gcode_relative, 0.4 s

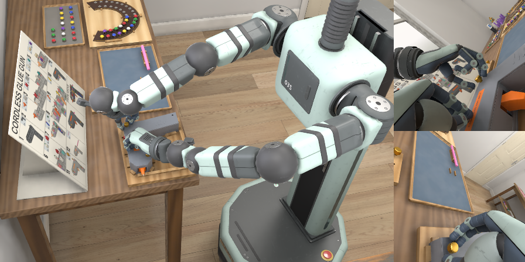R 562 -219 67, 1 1 -100, -85 -53 -2, 21, tips 12 23 104, 20 56 105, 6 57 105, -8 34 55. L 567 -131 62, 25 -45 -86, -40 76 -51, 0, tips 11 -40 102, 18 -41 105, 3 -42 105, -11 -42 102. Base. Camera 834 740 1096, -32 -60 -73, -90 43 4

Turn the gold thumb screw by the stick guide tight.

T1 G91 G1 X-0.7 Y0.6 Z-0.7 A-0.3 B0.1 C46.5 S21.1
T2 G91 G1 X-0.3 Y0.5 Z0.5 A0.0 B0.0 C0.0 S0.4
